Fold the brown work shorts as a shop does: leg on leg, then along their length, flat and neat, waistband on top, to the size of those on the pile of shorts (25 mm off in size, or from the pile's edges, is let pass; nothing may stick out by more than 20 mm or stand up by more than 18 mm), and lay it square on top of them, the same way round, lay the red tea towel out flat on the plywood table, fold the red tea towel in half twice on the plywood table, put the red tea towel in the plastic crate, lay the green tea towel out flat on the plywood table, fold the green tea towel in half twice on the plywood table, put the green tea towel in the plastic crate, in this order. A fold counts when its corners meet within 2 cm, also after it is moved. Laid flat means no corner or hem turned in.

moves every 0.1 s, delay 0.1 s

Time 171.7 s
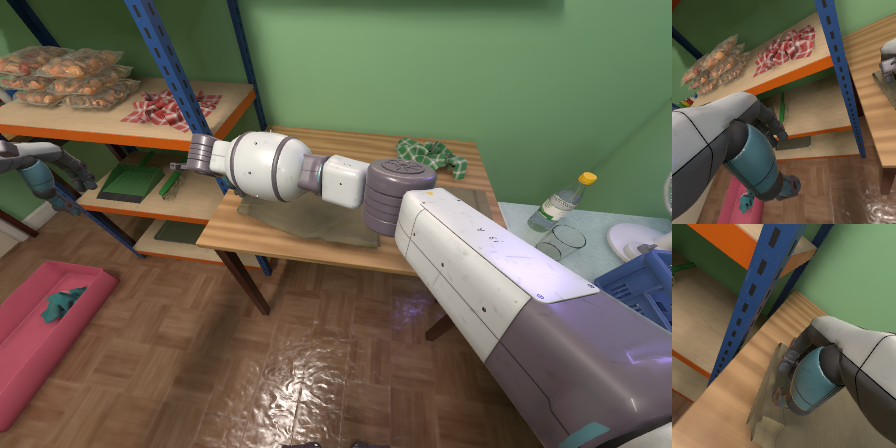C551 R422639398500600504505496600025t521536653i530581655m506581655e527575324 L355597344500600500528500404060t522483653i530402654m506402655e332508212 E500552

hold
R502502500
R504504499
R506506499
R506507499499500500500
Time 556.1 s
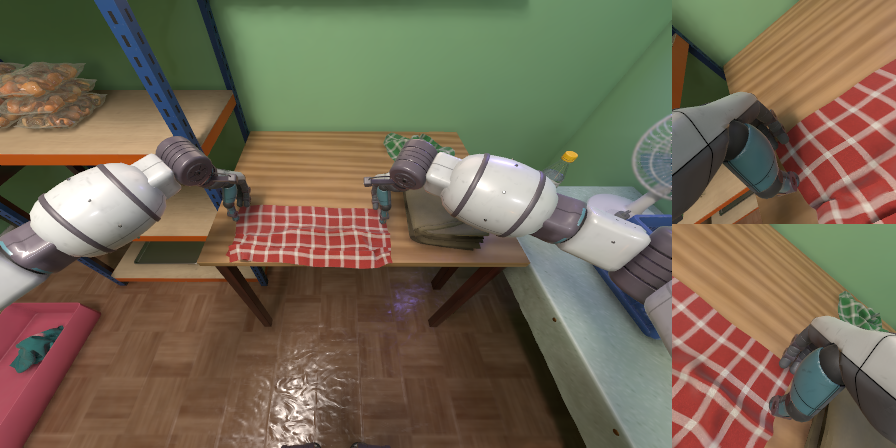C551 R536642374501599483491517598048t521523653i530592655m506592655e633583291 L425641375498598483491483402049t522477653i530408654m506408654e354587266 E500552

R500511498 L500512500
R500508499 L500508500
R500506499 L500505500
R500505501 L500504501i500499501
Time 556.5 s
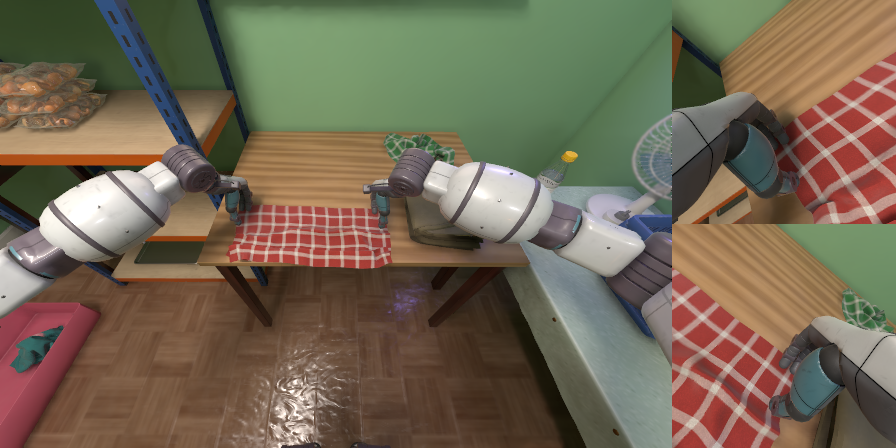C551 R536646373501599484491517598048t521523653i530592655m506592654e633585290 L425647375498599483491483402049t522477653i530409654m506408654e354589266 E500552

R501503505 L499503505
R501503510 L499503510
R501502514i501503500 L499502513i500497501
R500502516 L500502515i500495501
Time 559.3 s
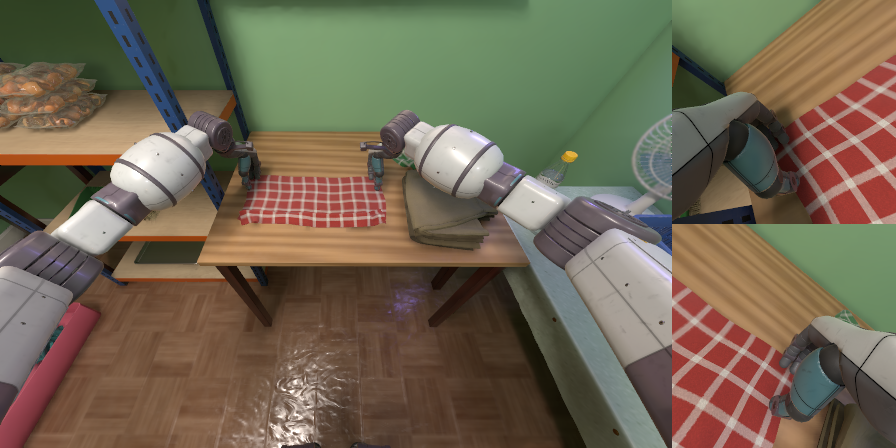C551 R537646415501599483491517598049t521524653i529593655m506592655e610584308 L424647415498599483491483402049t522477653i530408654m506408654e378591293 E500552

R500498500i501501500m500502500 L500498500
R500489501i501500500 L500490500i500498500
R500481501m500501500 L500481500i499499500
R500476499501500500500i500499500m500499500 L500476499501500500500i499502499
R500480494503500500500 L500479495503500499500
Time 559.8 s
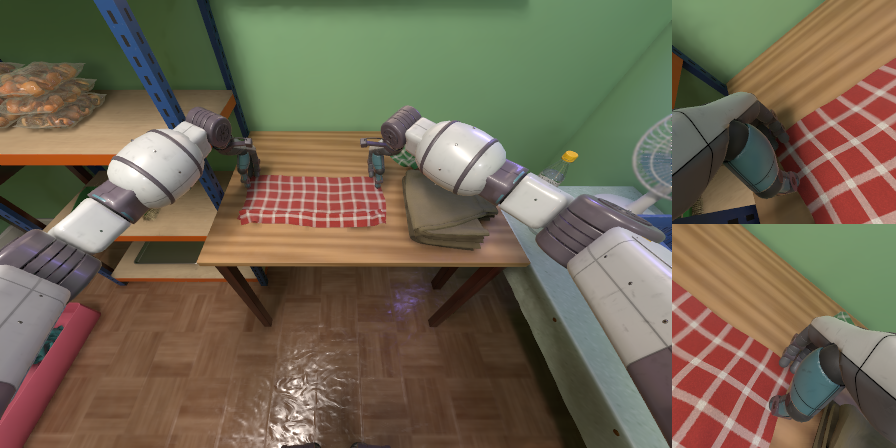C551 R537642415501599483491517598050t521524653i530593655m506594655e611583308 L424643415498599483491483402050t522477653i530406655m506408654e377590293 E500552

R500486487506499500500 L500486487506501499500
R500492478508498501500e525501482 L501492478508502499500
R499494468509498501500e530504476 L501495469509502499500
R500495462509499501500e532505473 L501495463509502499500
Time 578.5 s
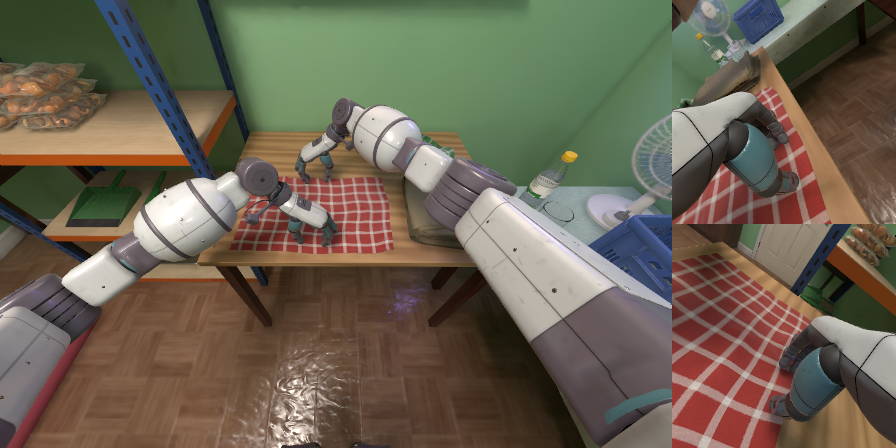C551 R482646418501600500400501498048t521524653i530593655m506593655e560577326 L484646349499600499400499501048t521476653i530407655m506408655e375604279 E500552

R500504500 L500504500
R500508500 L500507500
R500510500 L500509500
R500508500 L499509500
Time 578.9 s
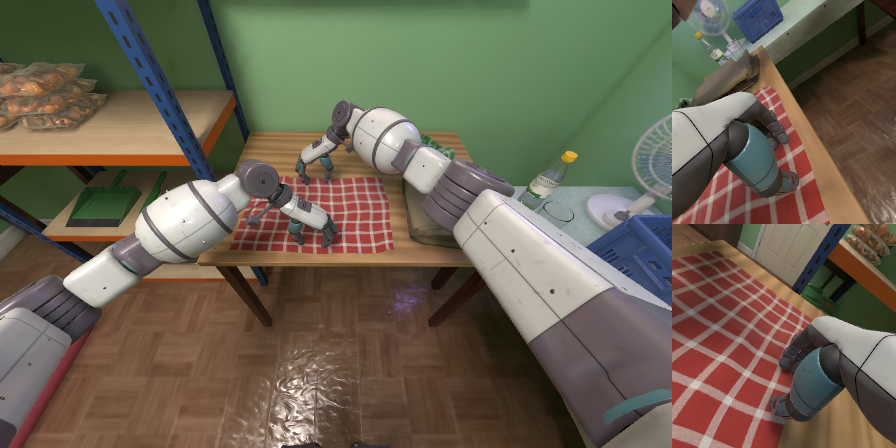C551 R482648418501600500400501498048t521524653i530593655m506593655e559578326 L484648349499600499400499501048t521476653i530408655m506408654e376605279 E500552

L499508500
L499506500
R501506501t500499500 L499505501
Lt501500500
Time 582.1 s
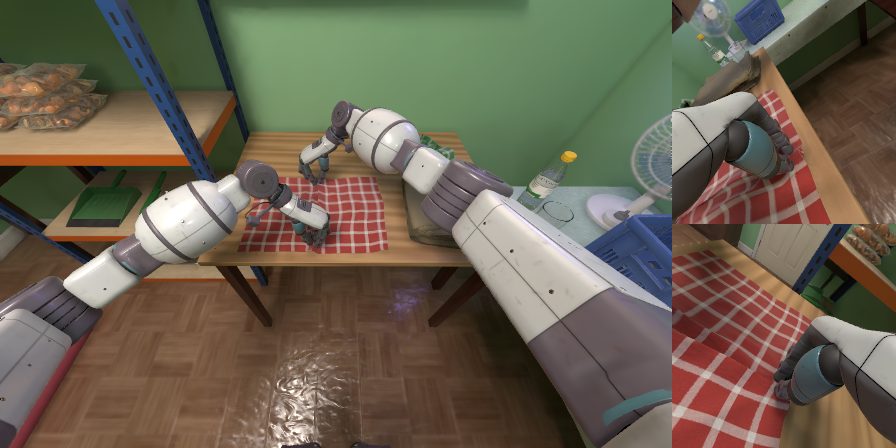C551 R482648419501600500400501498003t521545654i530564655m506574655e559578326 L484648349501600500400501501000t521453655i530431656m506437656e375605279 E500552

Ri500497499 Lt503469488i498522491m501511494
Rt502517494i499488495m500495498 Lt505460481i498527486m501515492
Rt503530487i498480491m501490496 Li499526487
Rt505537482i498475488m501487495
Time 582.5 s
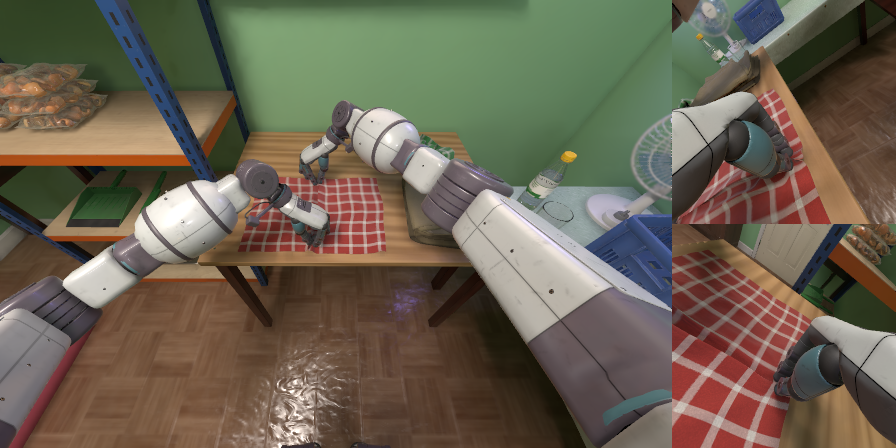C551 R483648419501600500400501498000t521550654i530562655m506574654e559578326 L484647349500600500400500501000t521451654i528434655m504439655e375605279 E500552

Li498523489m503508496
Rm500492496 L499503500t506469484
R501499501 L501498500
R502493501 L502492501t505469484m499508494
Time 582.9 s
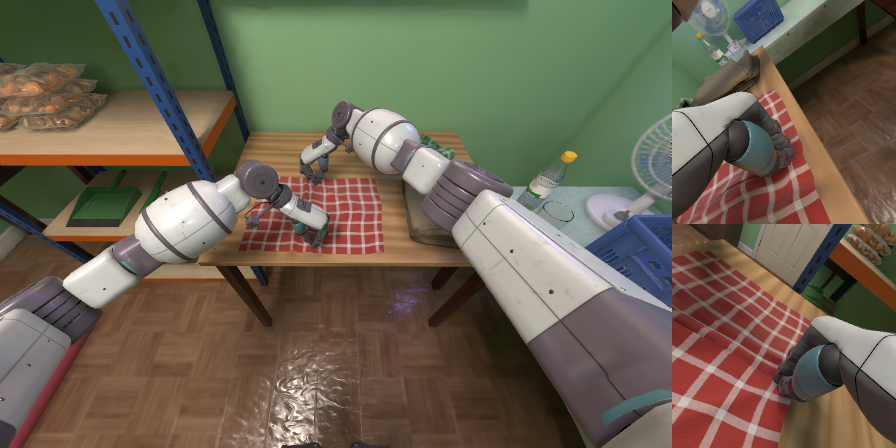C551 R482648419501600500400501498000t519552653i530561654m506568653e559578326 L484648349500600500400500501000t521444652i531436655m508443653e375605279 E500552

R503487501 L504487501
R504484500 L503484500
R503484499 L503484499i498524488m502507496
R503485500 L503485499t506470485m502507496
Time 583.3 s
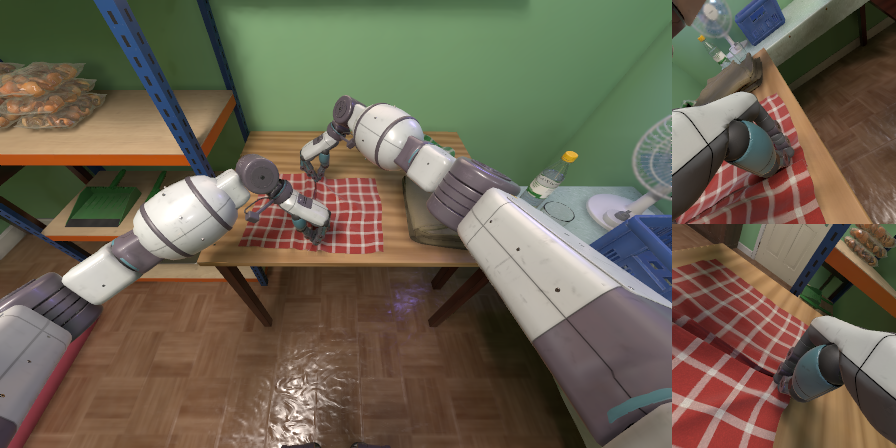C551 R483644418501600500400501498000t518553653i530561654m506568652e562577326 L485643349500600500400500501000t520443651i530435655m505444652e376604280 E500552

R503485500 L503485500
R503486500 L503486501t501499500i499505498m499495501
R503491500 L502490501t501504502i499502500m500493502
R501496500 Lt501506502i499501500m500493503
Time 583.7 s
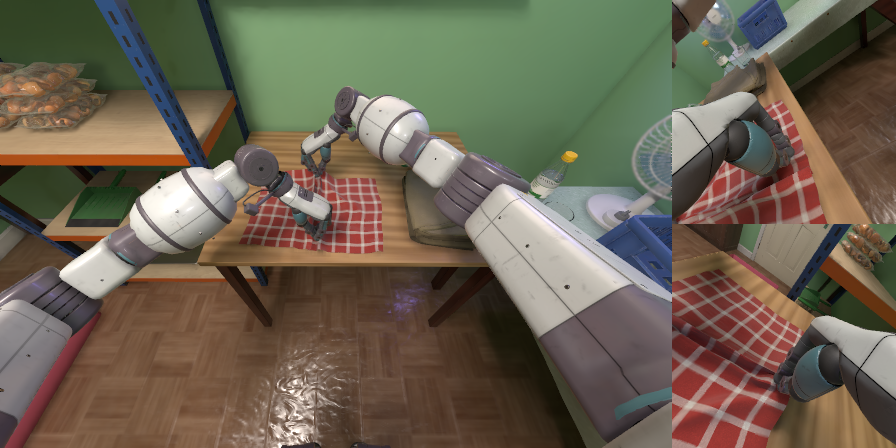C551 R485638418501600500400501498000t518553653i530561654m506568652e565575326 L486637349500600500400500501000t520443651i531435655m505443652e376602282 E500552

L500500499t501502500i499504499m499495502
Lt501506501i500502499m499494502
Lt501505501
Lt501503500i500502499m499495502
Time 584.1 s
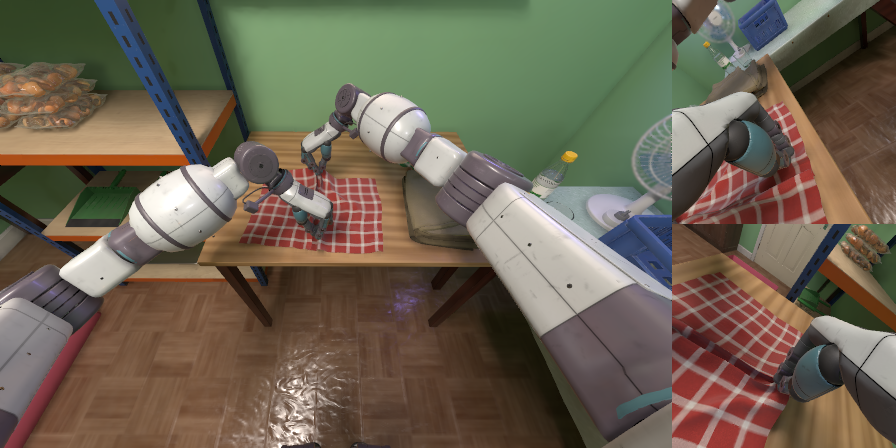C551 R485636418501600500400501498000t518553653i530561654m506568652e565574327 L487636349500600500400500501000t521444652i531433656m505440653e376602282 E500552

Li500502499
Lt502498499i500502499m500501500
hold
L499501500t501505500i500495500m500495500
L497501501500501500500t501517501i500485501m500484500
L496502501t501524501i500481501m501478501
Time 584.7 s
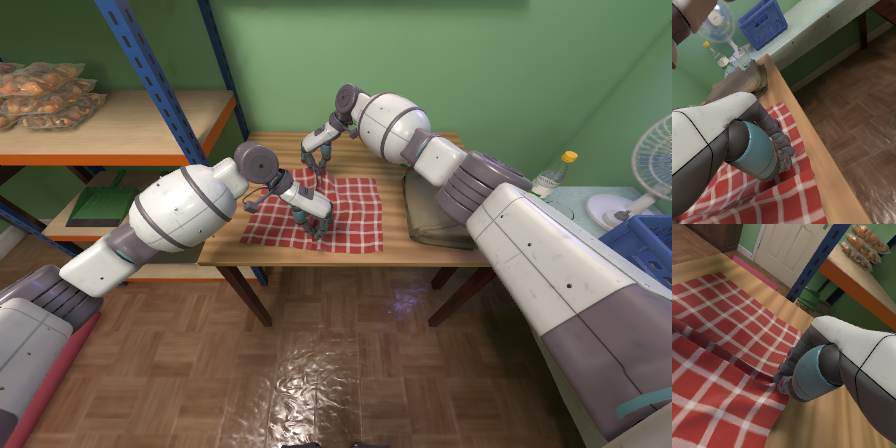C551 R485636418501600500400501498000t518553653i530561654m506568652e565574327 L486636349500600500400500501000t520448652i531434655m505435655e376602282 E500552

L495503501500501500500t500519501i499482500m501484500
L495504500500501501500m501491500
L495504501500501501500
L496504501i500499500
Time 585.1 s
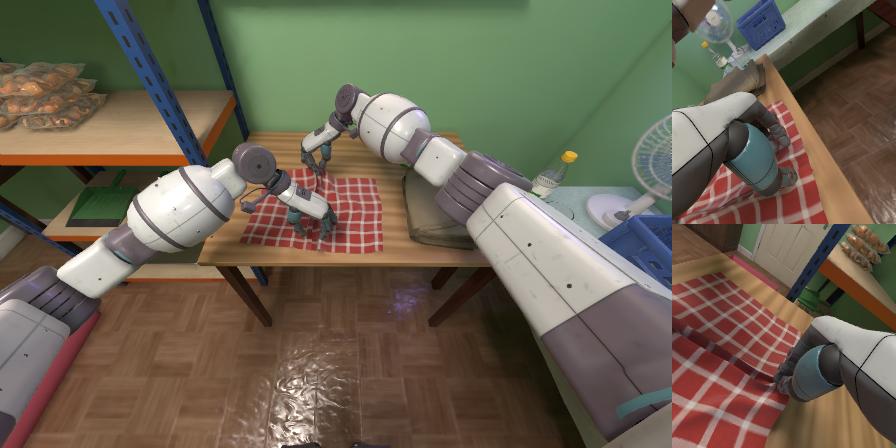C551 R485636418501600500400501498000t518553653i530561654m506568652e565574327 L485637349499600500400499503038t521471653i530413655m506414655e375601282 E500552

L497504501
L497505500t500499500i500501499
L497505500
L498506500
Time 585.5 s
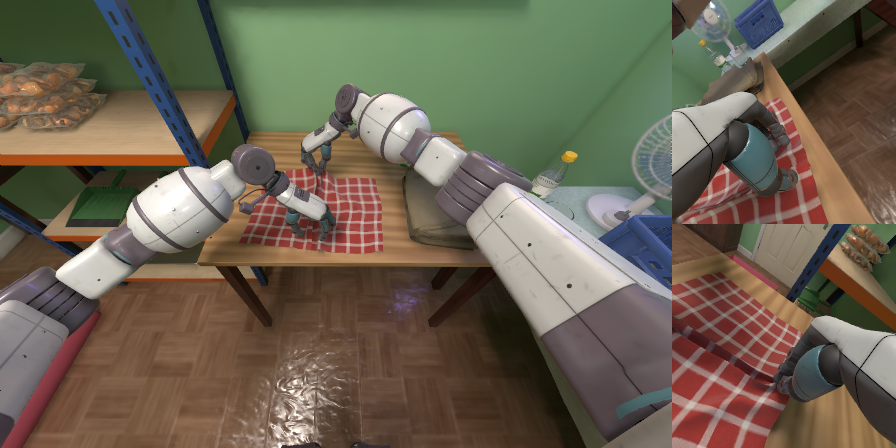C551 R485637418501600500400501498000t518553653i530561654m506568652e565574327 L483639349499600500400499503040t521473653i530412655m506412655e375602281 E500552

L499506501
L499506501
L499505500
L499504500
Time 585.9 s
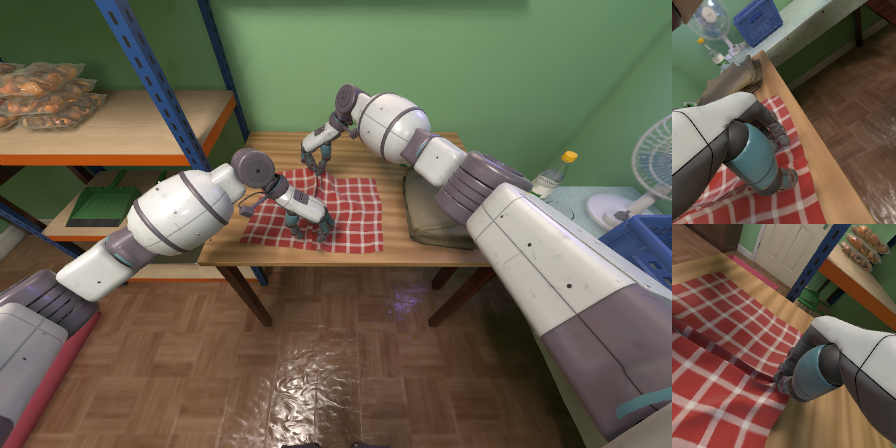C551 R485637418501600500400501498000t518553653i530561654m506568652e565574327 L482641349499600500400499503039t521472653i530412654m506412655e375602280 E500552

L500504500
hold
hold
hold
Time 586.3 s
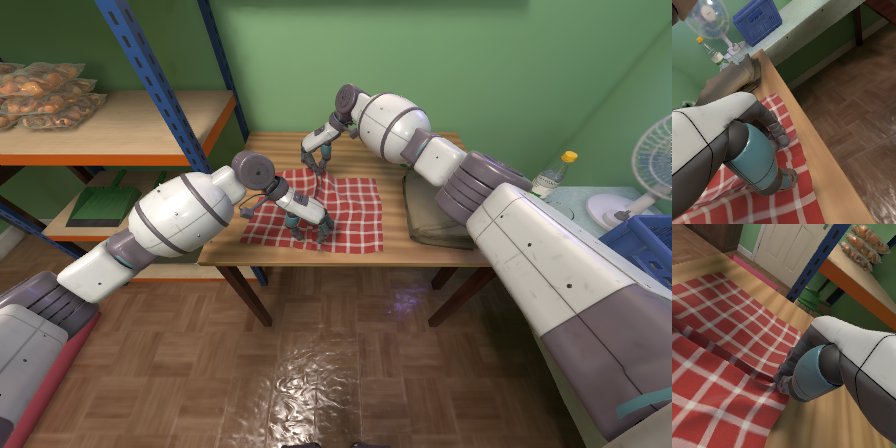C551 R485636418501600500400501498000t518553653i530561654m506568652e565574327 L482643349499600500400499503039t521472653i530412654m506412655e375603280 E500552

L500501500
L500507500
L500513500
L500516499
L499514500
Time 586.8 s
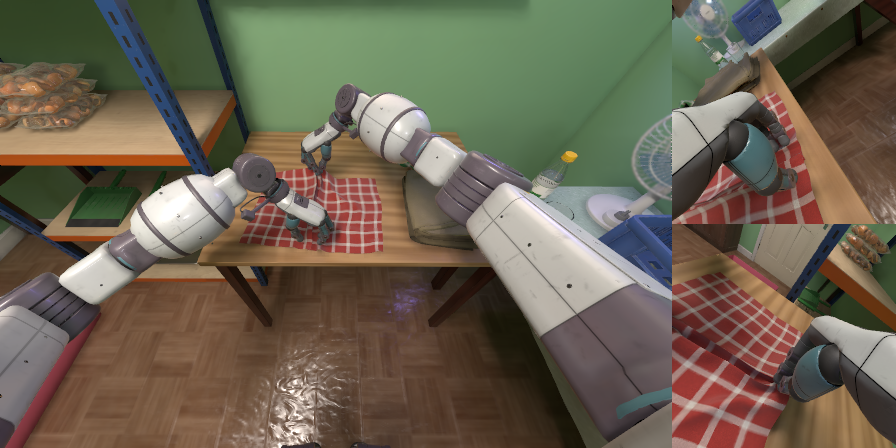C551 R485637418501600500400501498000t518553653i530561654m506568652e565574327 L482645349499600500400499503039t521472653i530412654m506412655e375604279 E500552

L499510500
L499507500
L499506500i499499501
L499505500
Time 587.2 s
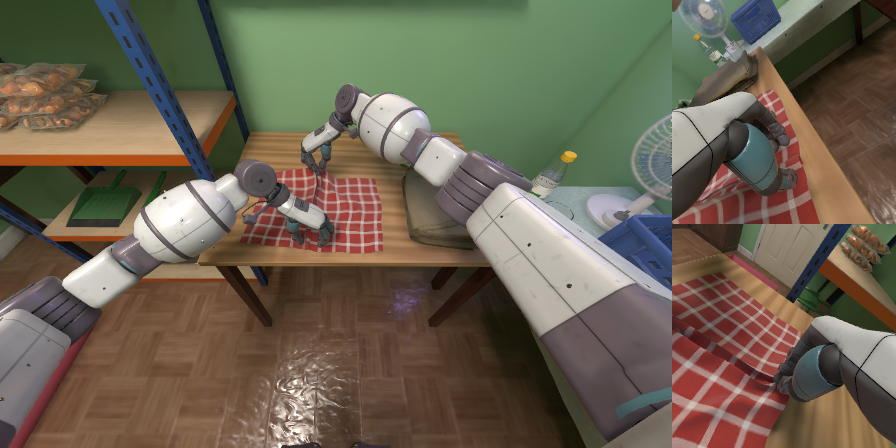C551 R485636419501600500400501498000t518553653i530561654m506568652e565575327 L482648350500600500400500503039t521472653i530413654m506413654e375605279 E500552

hold
Lt501500500
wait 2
Lm500499500
L499504501500500501500i500498501
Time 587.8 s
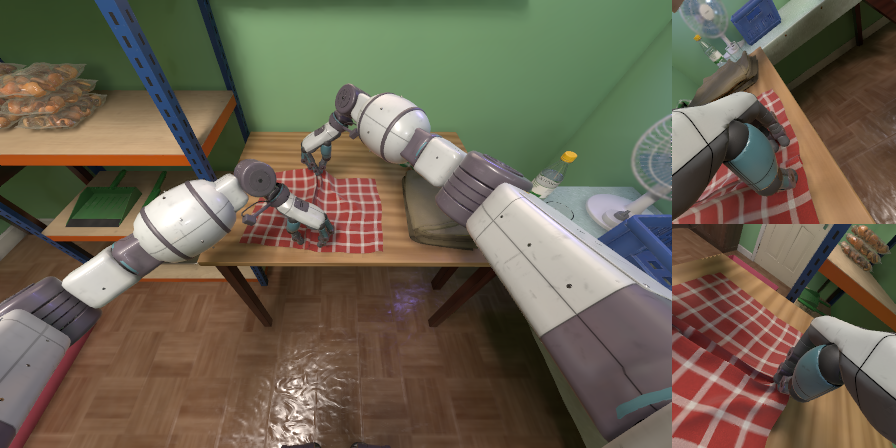C551 R485636418501600500400501498000t518553653i530561654m506568652e565575327 L482648349500600500400500504039t521472653i530413654m506412654e375605279 E500552

L499504501500500500500
hold
hold
L500504500t500500501i500498500
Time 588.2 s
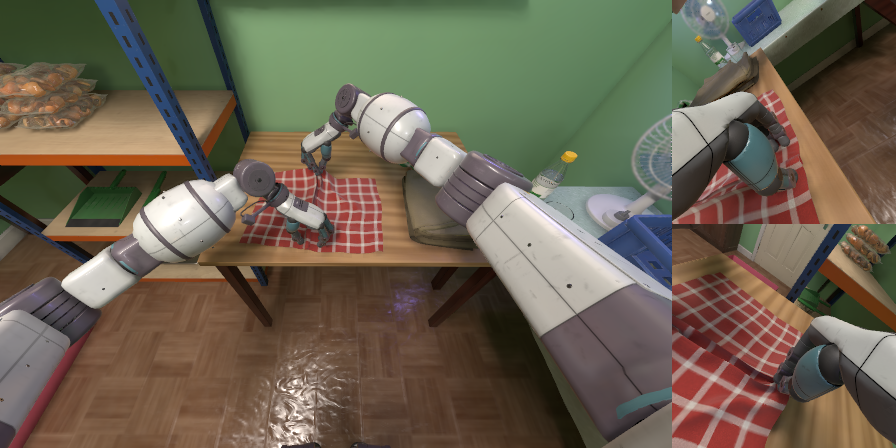C551 R485636418501600500400501498000t518553653i530561654m506568652e565575327 L482648350501600499400501504039t522472653i530413655m506412654e375605278 E500552

hold
hold
Lt500501500i500498500
Lt500497500i500501500m500502500
L500503500t500494500i500506500m500505500
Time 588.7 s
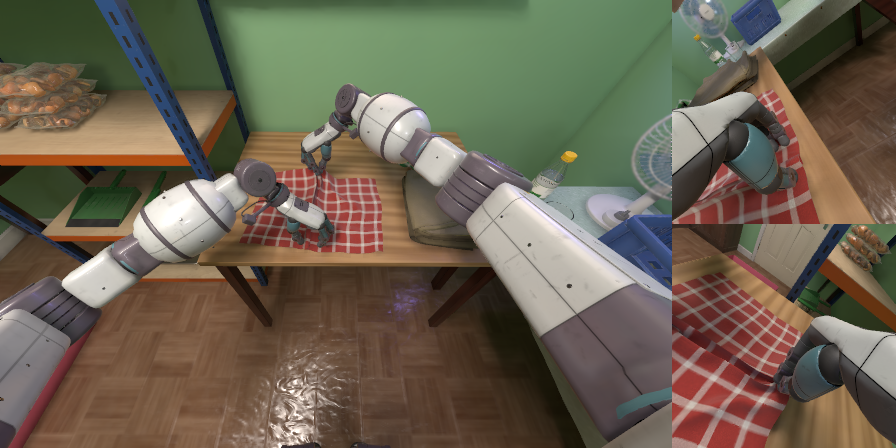C551 R485636418501600500400501498000t518553653i530561654m506568652e565574327 L482648349500600500400500504039t522471654i530412655m506412654e375605279 E500552

Li500509500m500508500
Lt500493499i500506500m500505500
L500504500t500493499i500506500m500505500
Lm500505500
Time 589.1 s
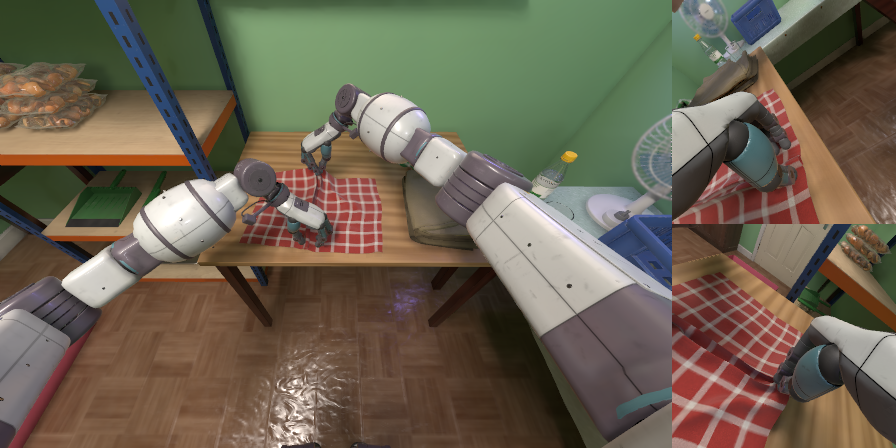C551 R485636418501600500400501498000t518553653i530561654m506568652e565574327 L482648349500600500400500503027t521467654i530419655m506419655e375605279 E500552

Lt500498500i500501500m500501500
Lt501487497i500509497m500504498
L498503500t502475492i500518494m500508497
L499503500t503472489i499519493m501510496
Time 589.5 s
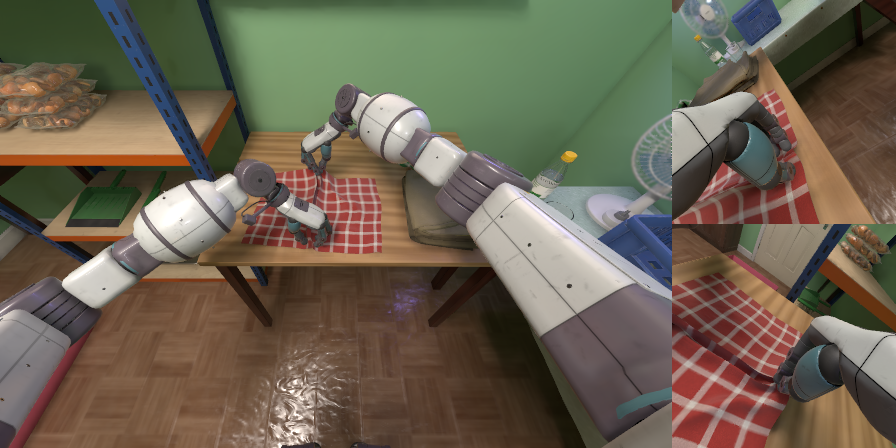C551 R485636418501600500400501498000t518553653i530561654m506568652e565574327 L482648349500600500400500503013t522458652i530426653m506423654e375605278 E500552

Lt502482493i499512496m500506498
Lt501490496i500508497m500503499
Lt501493498i500506498m500502500
Lt501497500i500504500m500501501
Lt500500501i500502500m500500501
Lt500502501i500502500
Lt500502501i500501500
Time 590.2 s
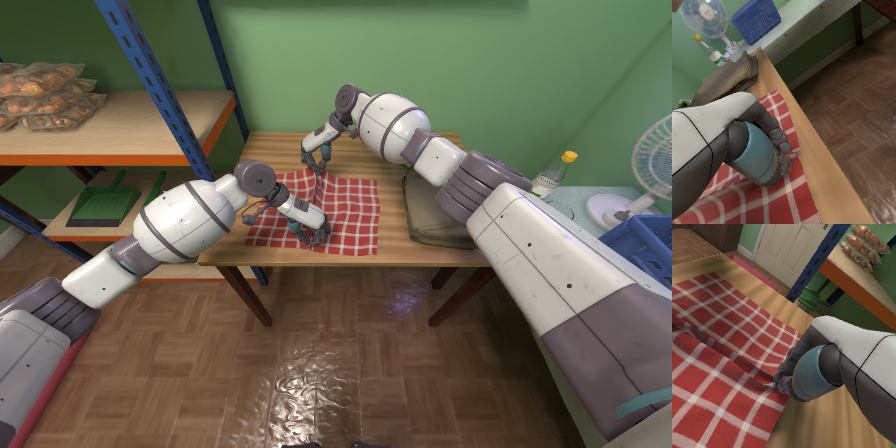C551 R485636418501600500400501498000t518553653i530561654m506568652e565574327 L482648349500600500400500504004t522453651i529430653m506428653e375605278 E500552

Lt500503501
Li500500501m500499501
Lt500503501i500499501
Lt501496499i500503499m500501500
Lt502483495i500511496m500506498
Lt504471488i500519492m501510496
L500503500t504470487i500520491m501510496
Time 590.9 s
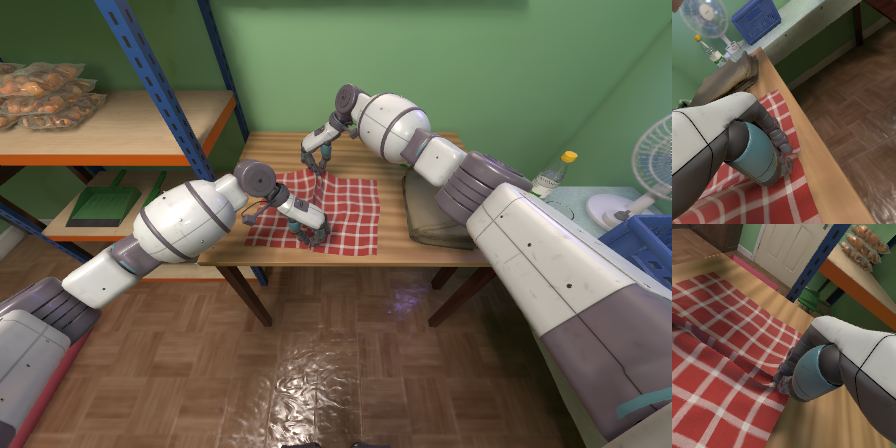C551 R485637418501600500400501498000t518553653i530561654m506568652e565574327 L482648349500600500400500503002t522452652i530431654m506429653e375605278 E500552

Li499520491
Lt503470487m500509496
Li497521491m500510496
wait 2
Lt503469486i497522490m500510495
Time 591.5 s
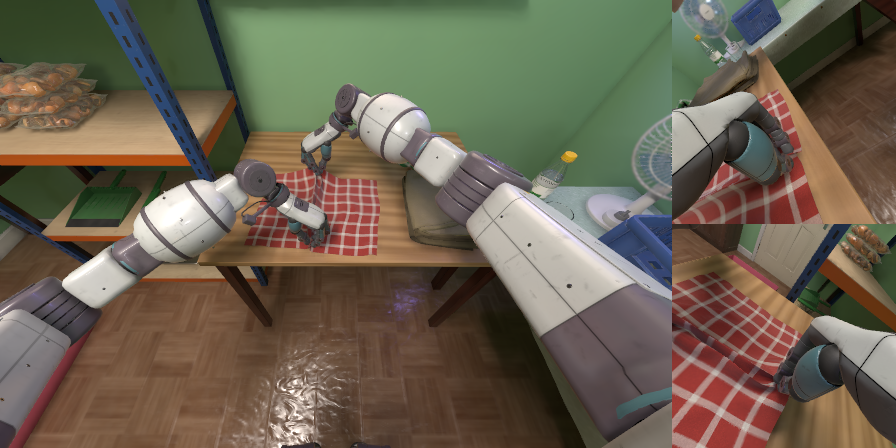C551 R485636418501600500400501498000t518553653i530561654m506568652e565574327 L482648350500600500400500504000t523452652i531431654m506431653e375605278 E500552

hold
L499503500
hold
Lm501510496
L500502500500500501500
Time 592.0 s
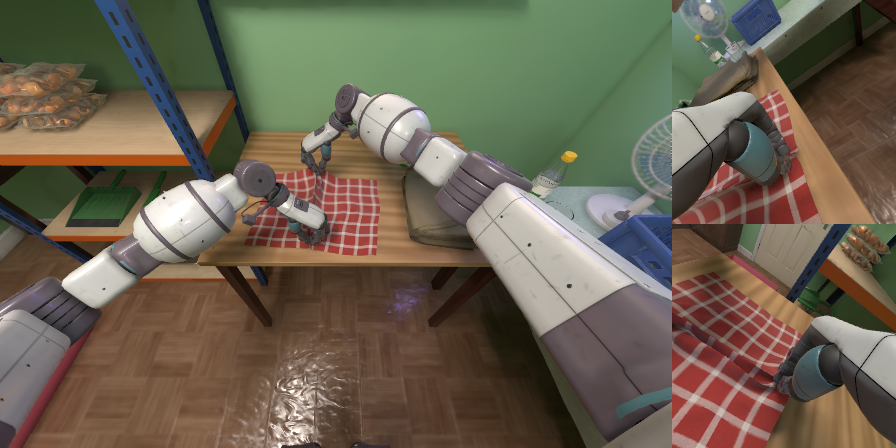C551 R485636418501600500400501498000t518553653i530561654m506568652e565575327 L482648350500600500400500504000t520452652i525431654m505431653e375605278 E500552

hold
hold
L499500500
L499496500
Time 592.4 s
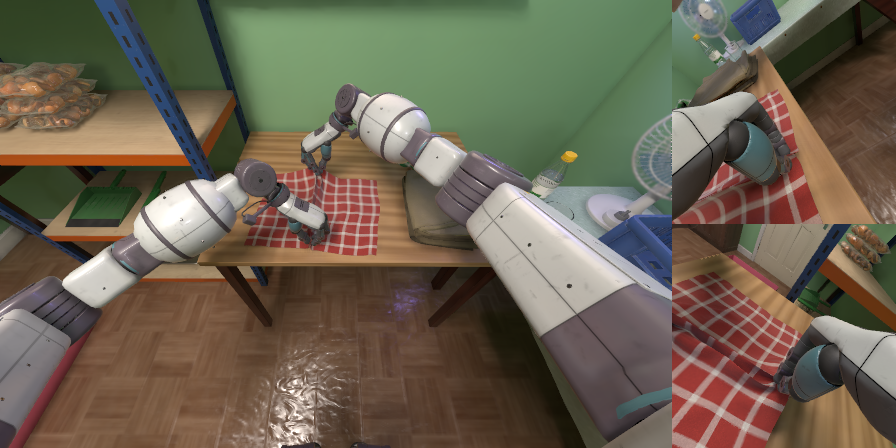C551 R485636418501600500400501498000t518553653i530561654m506568652e565574327 L482648349500600500400500504000t520452652i525431654m505432653e375605279 E500552

L499492500
L500489500t506468486m501510495
L500486500
L500484500i504523490
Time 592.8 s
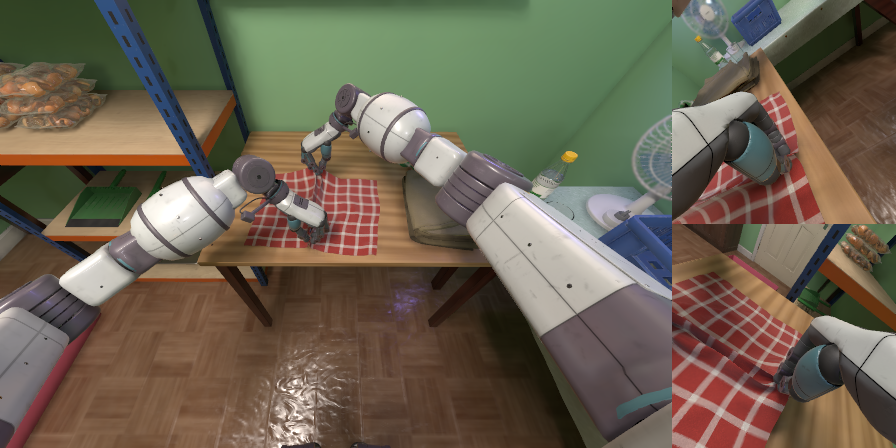C551 R485636418501600500400501498000t518553653i530561654m506568652e565574327 L482645349499600500400499504000t520452652i525431654m505432653e375604279 E500552

L500484500
L501486500
L501489500
L500492500
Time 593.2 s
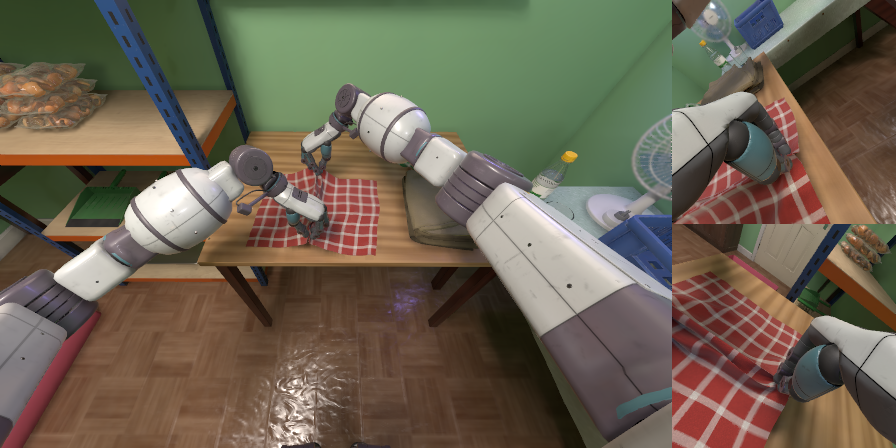C551 R485636418501600500400501498000t518553653i530561654m506568652e565574327 L482638349499600500400499504000t520452652i526431654m505432653e374602280 E500552

L500496500
L500498500
hold
hold
R498493500 L498493499500500499500
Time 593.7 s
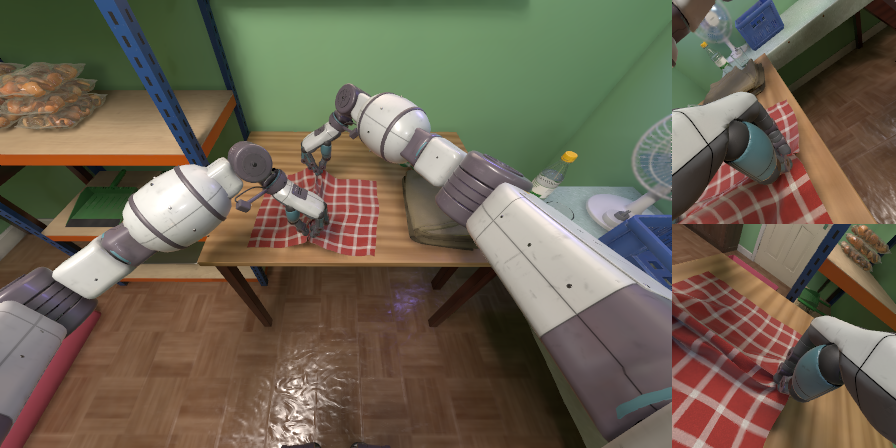C551 R485637418501600500400501498000t518553653i530561654m506568652e565574327 L482637349499600500400499504000t520452652i526431654m505432653e374601281 E500552

R496485499500500499500 L497484498
R493475498 L494475497500499498500
R491471496500500498500e502484505 L492470495500499497500
R488469496500500498500e501482505 L489469495500499497500
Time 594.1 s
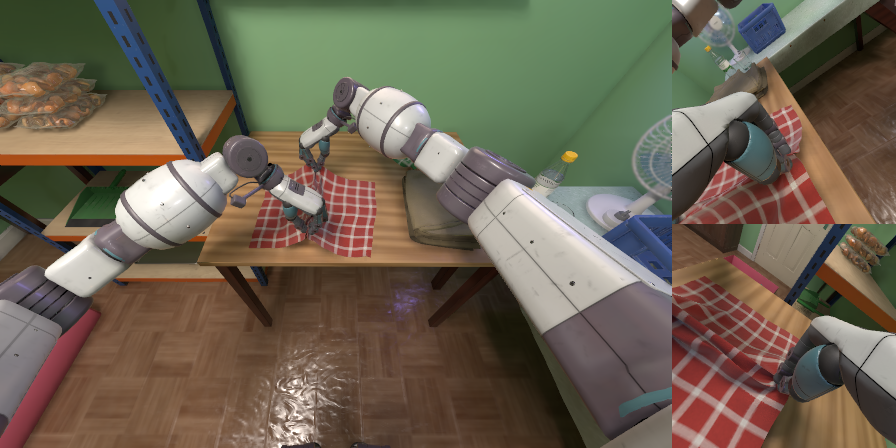C551 R484633418501600500400501498000t518553653i530561654m506568652e565572327 L482633349500600500400500504000t520452652i526431654m505432653e373599281 E500552

R487469496500500498500 L488470494500500497500
R485472496500500498500 L488472494
R485473496500500498500 L486472494500499498500
R482474494500500498500 L485473494499499498500
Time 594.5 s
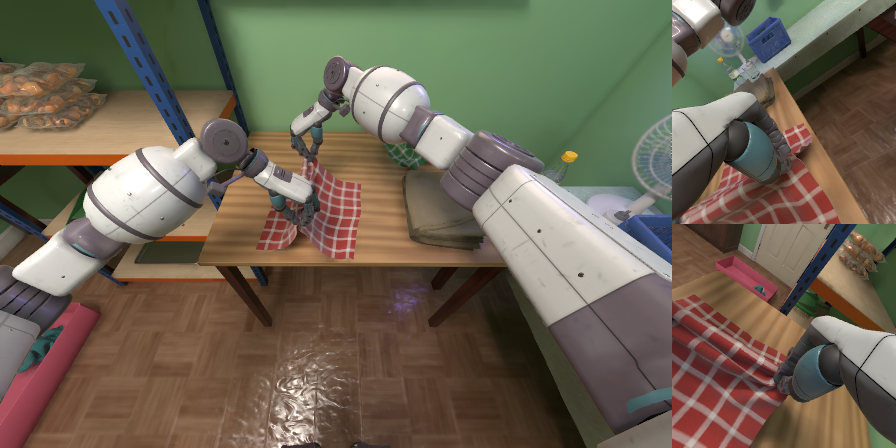C551 R479619416504600500400504498000t518553653i530561654m506568652e565566329 L477619346505600500400505503000t520452652i526431654m505432653e368595279 E500552

R480475493 L482475493499500498500
R478475493500500498500 L480475493500500498500
R477477493 L478476492500500498500
R475476493500500498500e485483504 L476478492499500498500
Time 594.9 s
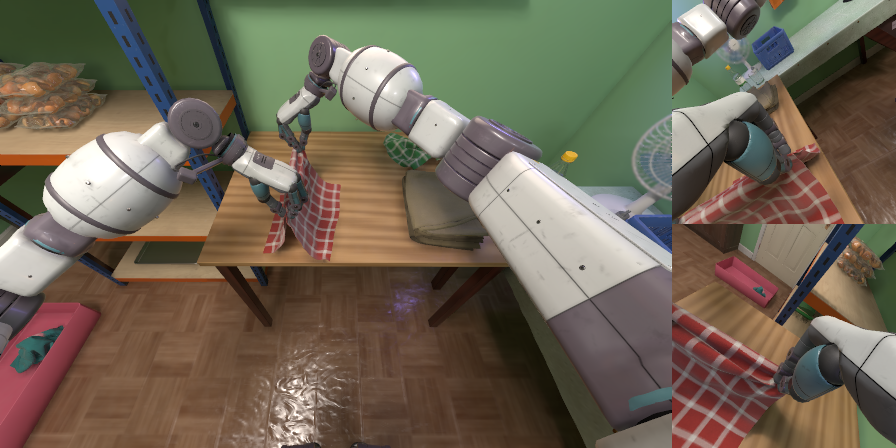C551 R471609414507600500400507498000t518553653i530561654m506568652e561561331 L470608344508600500400508502000t520452652i526431654m505432653e362590276 E500552

R474478492e484483504 L476479492499500498500
R475479493500500499500 L475480492
R475481493 L475480492500500500500
R474482493500500501500 L475482492500500502500
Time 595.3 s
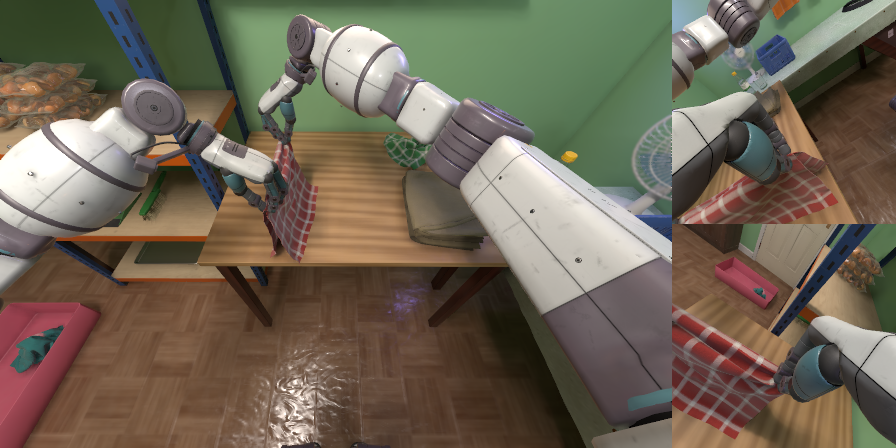C551 R461599411509600500400509498000t518553653i530561654m506568652e555554332 L460599341510599500401510502000t520452652i526431654m505432653e355585270 E500552

R474483493500500503500 L476483493500500503500e486481491
R474483493500500504500 L475484494499500504500
R474485494500500505500 L474484494499500505500
R474486494500500504500 L474486494500500504500
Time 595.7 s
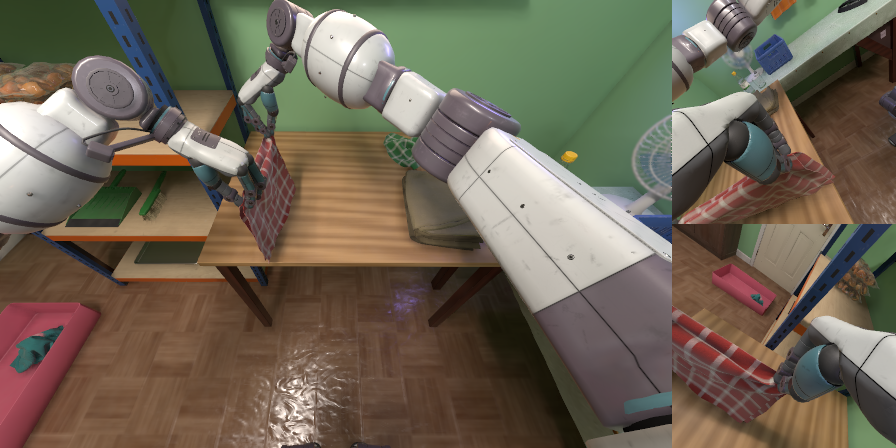C551 R450592408506600500400506498000t518553653i530561654m506568652e549552332 L450592338507600500400507502000t520452652i526431654m505432653e349578265 E500552

R476489495500500504500 L476488494500500504500
R481491495500500503500 L481491495
R486494496500500502500 L487494497499500502500
R493497499 L493497499
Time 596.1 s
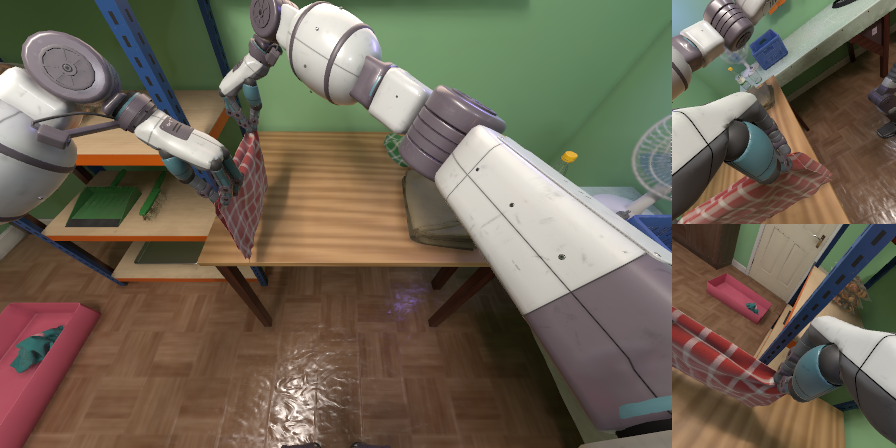C551 R440587406501600500400501498000t518553653i530561654m506568652e543551332 L440587335502600500400502502000t520452652i526431654m505432653e345572261 E500552

L498499500500500501500
hold
hold
hold
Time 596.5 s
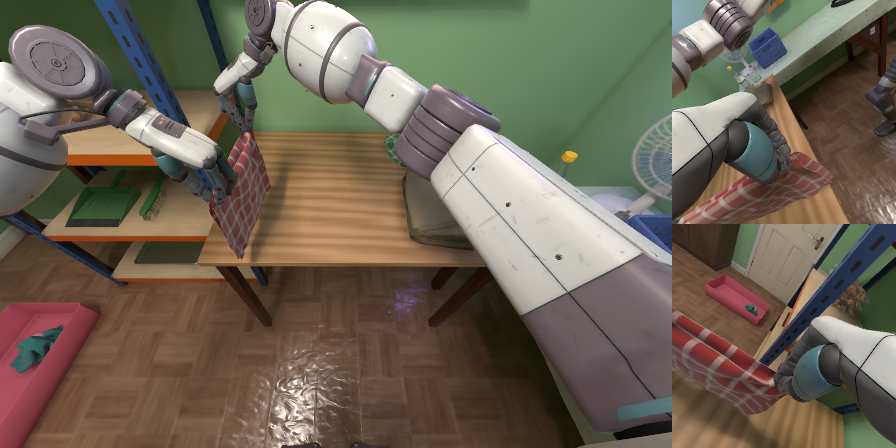C551 R438586405500600500400500498000t518553653i530561654m506568652e542550332 L438586335500600500400500502000t520452652i526431654m505432653e344571260 E500552

hold
hold
hold
hold
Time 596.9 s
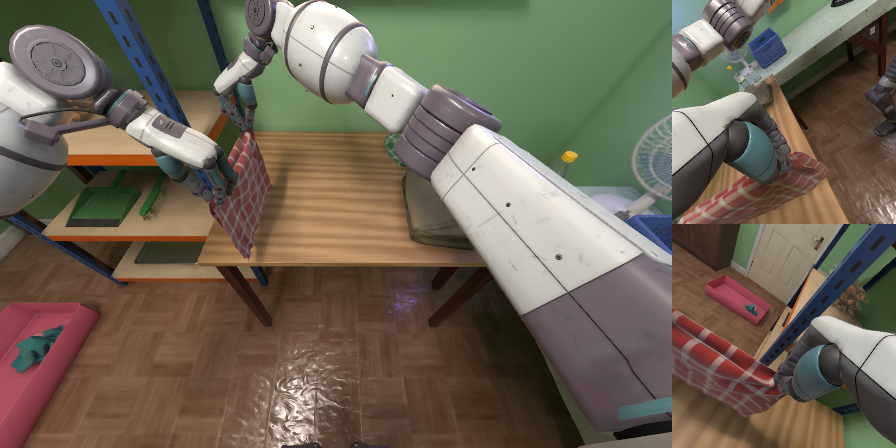C551 R438586405500600500400500498000t518553653i530561654m506568652e542550332 L438586335500600500400500502000t520452652i526431654m505432653e344571260 E500552

hold
hold
hold
hold
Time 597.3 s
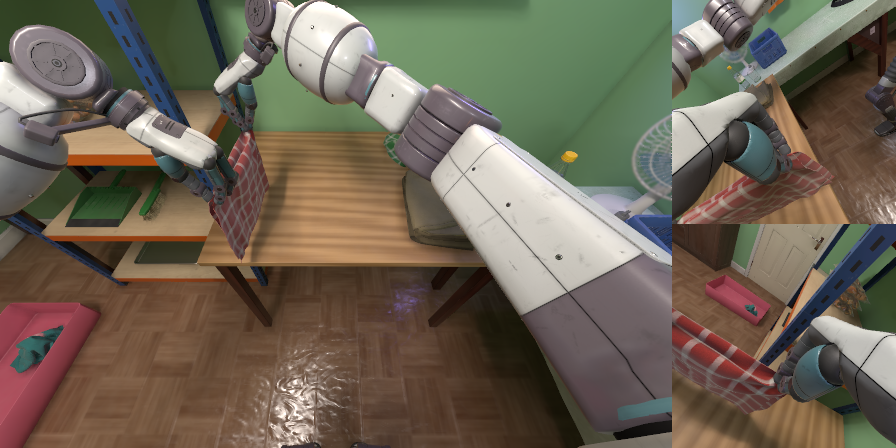C551 R438586405500600500400500498000t518553653i530561654m506568652e542550332 L438586335500600500400500502000t520452652i526431654m505432653e344571260 E500552

hold
hold
hold
hold
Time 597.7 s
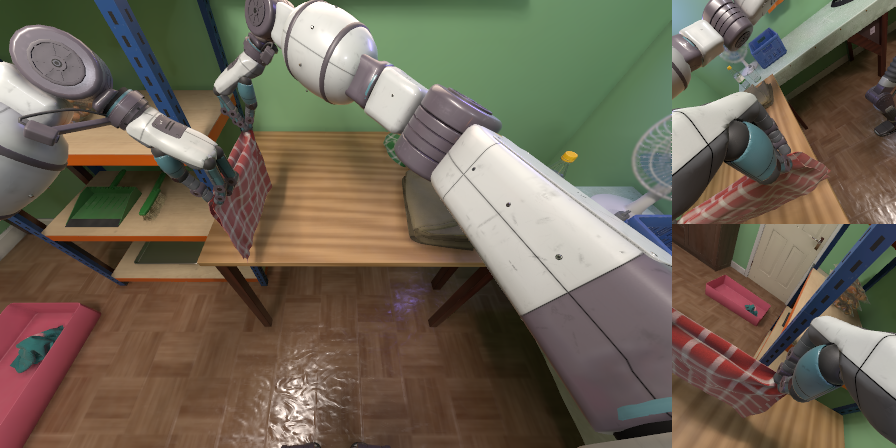C551 R438586405500600500400500498000t518553653i530561654m506568652e542550332 L438586335500600500400500502000t520452652i526431654m505432653e344571260 E500552

hold
hold
hold
hold
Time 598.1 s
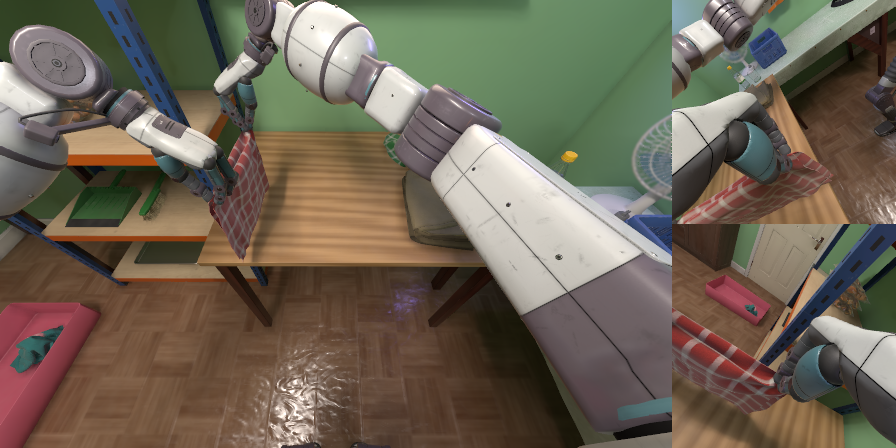C551 R438586405500600500400500498000t518553653i530561654m506568652e542550332 L438586335500600500400500502000t520452652i526431654m505432653e344571260 E500552

hold
hold
hold
hold
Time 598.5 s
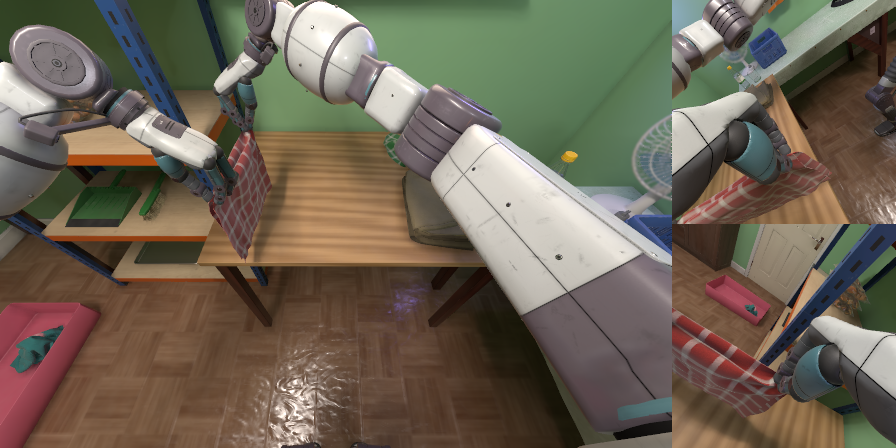C551 R438586405500600500400500498000t518553653i530561654m506568652e542550332 L438586335500600500400500502000t520452652i526431654m505432653e344571260 E500552

hold
hold
hold
hold
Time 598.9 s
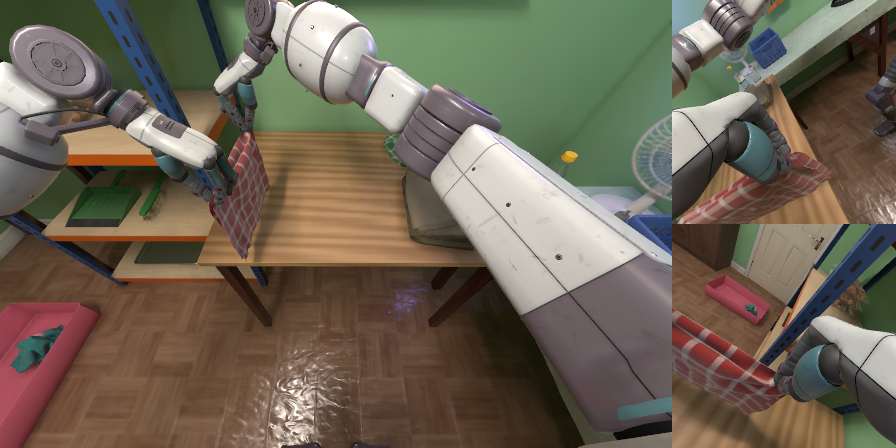C551 R438586405500600500400500498000t518553653i530561654m506568652e542550332 L438586335500600500400500502000t520452652i526431654m505432653e344571260 E500552

hold
hold
hold
hold
